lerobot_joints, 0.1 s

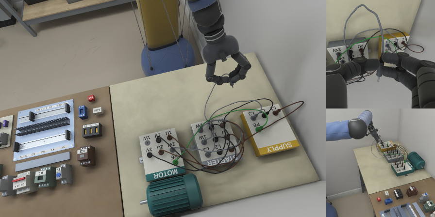R joints 97 29 -102 98 -55 -14 77, 911 2 230, 43 27 -86, 11 93 35, 3, tips 0 -13 158, 15 12 160, -15 13 160. Torso joints 809. Camera 1202 -289 846, -40 4 -92, 31 95 -9
{"j1.pos": 96.8, "j2.pos": 29.0, "j3.pos": -102.4, "j4.pos": 97.7, "j5.pos": -55.2, "j6.pos": -13.5, "j7.pos": 77.3, "grip.pos": 2, "thumb_x.pos": 0.0, "thumb_y.pos": -12.8, "thumb_z.pos": 158.5, "index_x.pos": 15.2, "index_y.pos": 11.7, "index_z.pos": 159.7, "middle_x.pos": -15.2, "middle_y.pos": 12.8, "middle_z.pos": 160.0, "t1.pos": 809.1}

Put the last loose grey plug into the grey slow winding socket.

{"j1.pos": 92.9, "j2.pos": 37.2, "j3.pos": -99.4, "j4.pos": 102.5, "j5.pos": -48.1, "j6.pos": -19.4, "j7.pos": 90.8, "grip.pos": 0, "thumb_x.pos": 0.0, "thumb_y.pos": 4.9, "thumb_z.pos": 146.8, "index_x.pos": 15.2, "index_y.pos": -3.2, "index_z.pos": 150.8, "middle_x.pos": -15.2, "middle_y.pos": -3.1, "middle_z.pos": 151.4, "t1.pos": 808.7}
